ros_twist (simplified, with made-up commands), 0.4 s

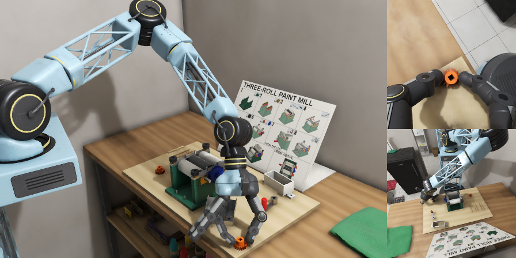R 520 -284 46, -22 -45 -86, -93 37 4, 24, tips 0 -26 176, 30 123 159, 0 22 178, -30 125 157. Base. Camera 84 -971 720, 39 83 -41, 89 -45 -6

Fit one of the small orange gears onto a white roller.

twist: {linear: {x: 0.000, y: 0.000, z: 0.000}, angular: {x: 0.00, y: 0.00, z: 0.00}}
gripper: {position: 0.002}
thumb: {thumb_x: 0.000, thumb_y: 0.015, thumb_z: -0.006}
index: {index_x: 0.000, index_y: -0.003, index_z: 0.003}
middle: {middle_x: 0.000, middle_y: -0.029, middle_z: -0.013}
ring: {ring_x: 0.000, ring_y: -0.005, ring_z: 0.002}
cmd_vel: {linear: {x: 0.000, y: 0.000}, angular: {z: 0.000}}
